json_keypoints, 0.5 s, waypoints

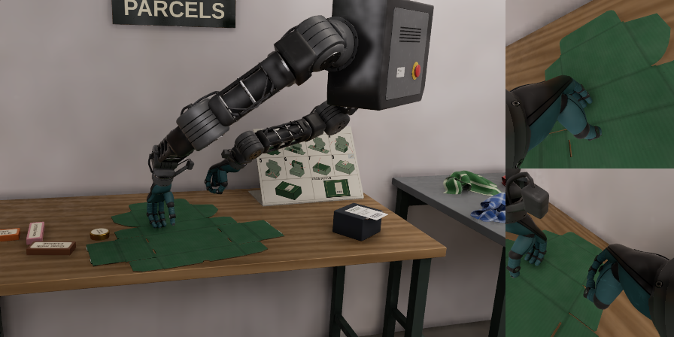R 487 105 99, 12 21 -97, 96 -29 6, 0, tips 17 39 105, 21 51 107, 7 44 62, -10 44 55. L 547 256 30, -37 9 -92, -90 22 38, 53, tips 15 -13 124, 21 -82 125, 4 -81 125, -13 -81 122. Base. Camera -553 1281 597, 58 -78 -25, -80 -60 3
{"right": {"points": [472.6, 79.5, 215.6, 477.7, 107.7, 98.7, 496.8, 102.0, 99.8], "thumb": [17.4, 39.1, 104.8], "index": [20.7, 51.1, 107.0], "middle": [6.5, 44.3, 62.0], "ring": [-10.1, 43.6, 55.1]}, "left": {"points": [591.3, 245.9, 141.0, 513.8, 264.2, 44.1, 579.6, 248.2, 16.1], "thumb": [15.3, -13.0, 124.3], "index": [21.0, -81.7, 125.5], "middle": [4.0, -80.8, 125.1], "ring": [-12.6, -81.3, 121.7]}, "base": [0.0, 0.0, 0.000]}

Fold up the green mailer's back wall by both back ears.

{"right": {"points": [468.2, 77.8, 215.9, 472.5, 105.6, 98.8, 491.6, 99.9, 99.9], "thumb": [20.3, 57.8, 92.7], "index": [23.8, 34.6, 93.8], "middle": [6.5, 44.0, 64.7], "ring": [-10.0, 42.7, 58.1]}, "left": {"points": [579.0, 245.6, 122.2, 497.2, 266.3, 29.5, 560.4, 250.7, -1.6], "thumb": [15.4, -13.3, 124.4], "index": [22.0, -79.6, 126.5], "middle": [3.7, -81.1, 125.0], "ring": [-12.5, -81.2, 121.7]}}
